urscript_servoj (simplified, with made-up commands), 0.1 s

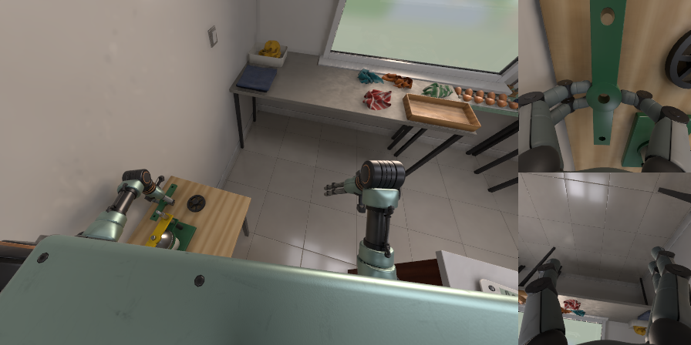R joints 0 7 127 0 -110 -89, 436 -282 264, 27 -12 -96, 1 99 -12, 126, tips 0 -75 146, 12 74 147, -12 74 147. L joints 3 35 65 37 -73 66, 396 514 33, 0 0 -100, -16 -99 0, 34, tips 0 27 130, 12 -24 131, -12 -24 131. Torso joints 896. Base. Camera 121 12 843, 53 6 -85, 12 -99 0
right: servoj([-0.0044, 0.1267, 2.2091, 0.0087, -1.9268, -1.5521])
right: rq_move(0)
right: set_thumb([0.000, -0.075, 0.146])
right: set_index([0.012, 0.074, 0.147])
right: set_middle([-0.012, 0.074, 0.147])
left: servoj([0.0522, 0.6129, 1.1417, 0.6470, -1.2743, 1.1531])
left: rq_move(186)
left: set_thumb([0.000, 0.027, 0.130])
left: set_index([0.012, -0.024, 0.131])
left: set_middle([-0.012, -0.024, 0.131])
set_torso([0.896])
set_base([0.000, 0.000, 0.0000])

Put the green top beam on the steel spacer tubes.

right: servoj([-0.0051, 0.1294, 2.2074, 0.0119, -1.9246, -1.5501])
left: servoj([0.1147, 0.5798, 1.2153, 0.5899, -1.3889, 1.1328])
left: rq_move(216)
left: set_thumb([0.000, 0.004, 0.117])
left: set_index([0.012, -0.004, 0.120])
left: set_middle([-0.012, -0.003, 0.120])
